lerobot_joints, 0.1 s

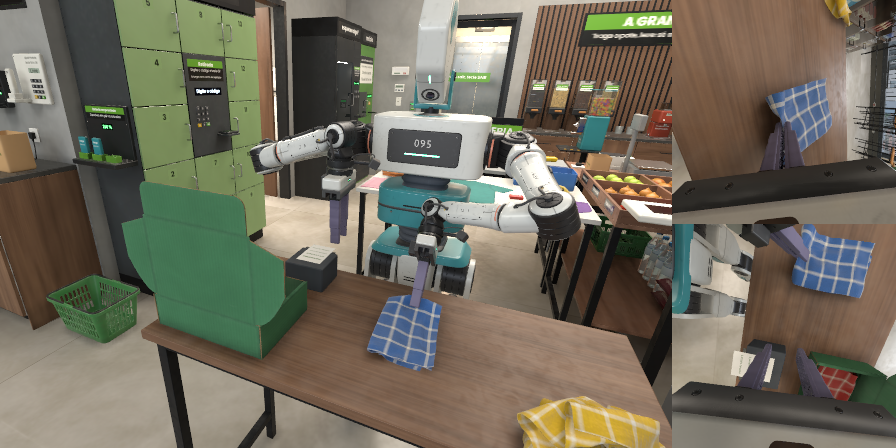R joints 78 39 -66 119 90 -109 163, 378 -149 182, 0 0 -100, 100 9 0, 45. L joints 76 20 -116 133 25 -99 32, 375 70 34, 64 1 -77, 77 2 64, 3. Torso joints 402. Base. Camera 1186 205 558, -85 -38 -36, -42 91 2
{"right_j1.pos": 78.1, "right_j2.pos": 39.2, "right_j3.pos": -65.6, "right_j4.pos": 118.9, "right_j5.pos": 89.8, "right_j6.pos": -108.9, "right_j7.pos": 162.5, "right_grip.pos": 35, "left_j1.pos": 75.9, "left_j2.pos": 19.6, "left_j3.pos": -115.7, "left_j4.pos": 132.5, "left_j5.pos": 24.9, "left_j6.pos": -99.2, "left_j7.pos": 31.6, "left_grip.pos": 3, "t1.pos": 402.4, "forward.pos": 0.0, "left.pos": 0.0, "turn_left.pos": 0.0}

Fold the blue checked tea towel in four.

{"right_j1.pos": 78.1, "right_j2.pos": 39.2, "right_j3.pos": -65.6, "right_j4.pos": 118.9, "right_j5.pos": 89.8, "right_j6.pos": -108.9, "right_j7.pos": 162.5, "right_grip.pos": 35, "left_j1.pos": 76.0, "left_j2.pos": 19.5, "left_j3.pos": -115.8, "left_j4.pos": 132.5, "left_j5.pos": 25.0, "left_j6.pos": -99.2, "left_j7.pos": 31.4, "left_grip.pos": 2, "t1.pos": 402.4, "forward.pos": -0.2, "left.pos": 0.0, "turn_left.pos": 0.0}
